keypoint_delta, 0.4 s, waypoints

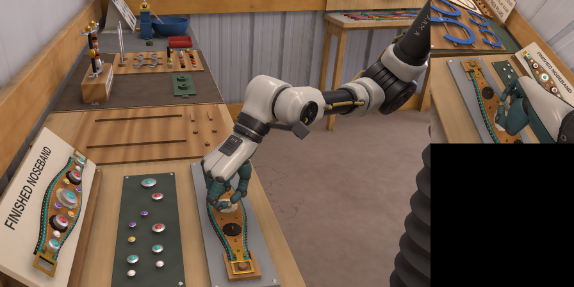R 21 459 631, -3 100 -2, -78 -3 -62, 3, tips 18 34 106, 19 58 108, 7 45 63, -10 43 56, -22 42 51. Base. Camera 498, 0 46 89, 100 0 0

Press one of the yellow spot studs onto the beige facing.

R518500495497499496502499504t501505497i500494497m500500500r500500500l501500501 B500500499
